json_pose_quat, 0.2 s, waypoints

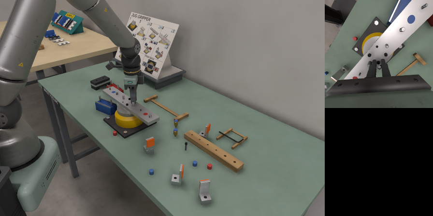R 362 -330 915, 0 0 -100, 100 -2 0, 13. Base. Camera -528 -466 1433, 85 2 -53, 2 -100 0
{"arm": {"position": [0.362, -0.330, 0.915], "rotation": [0.000, -0.715, -0.699, 0.002], "gripper": 0.013}, "base": [0.000, 0.000, 0.000]}

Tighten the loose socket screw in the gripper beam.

{"arm": {"position": [0.362, -0.330, 0.916], "rotation": [0.000, -0.523, -0.852, 0.002], "gripper": 0.002}}
